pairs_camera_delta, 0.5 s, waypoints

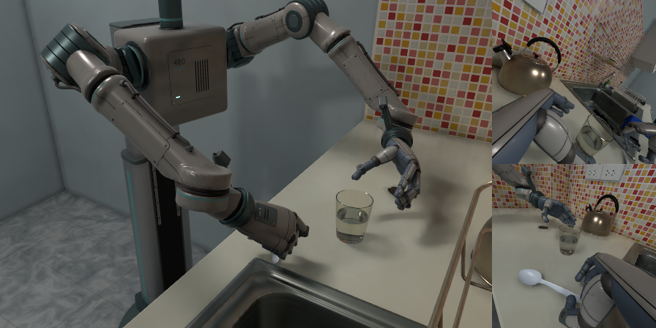R 56 141 792, 7 59 80, 99 5 -12, 12, tips 18 26 104, 17 70 105, 6 36 87, -8 31 78, -18 32 71. L 262 42 847, -75 59 -30, -58 -36 73, 88, tips 15 4 122, 21 -98 121, 4 -99 123, -12 -99 120, -28 -98 100. Camera 502, 0 -90 -44

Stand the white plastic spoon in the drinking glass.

R: position x=+2 y=+31 z=+11 rotation rx=+0.0 ry=+0.9 rz=+0.5 grip=-1 thumb thumb_x=+0 thumb_y=+0 thumb_z=+0 index index_x=+0 index_y=+0 index_z=+0 middle middle_x=+0 middle_y=+0 middle_z=+0 ring ring_x=+0 ring_y=+0 ring_z=-1 little little_x=+1 little_y=+1 little_z=+0 | L: position x=+0 y=+0 z=+0 grip=-1 thumb thumb_x=+0 thumb_y=+0 thumb_z=+0 index index_x=+0 index_y=+0 index_z=+0 middle middle_x=+0 middle_y=+0 middle_z=+0 ring ring_x=+0 ring_y=+0 ring_z=+0 little little_x=+0 little_y=-1 little_z=+0
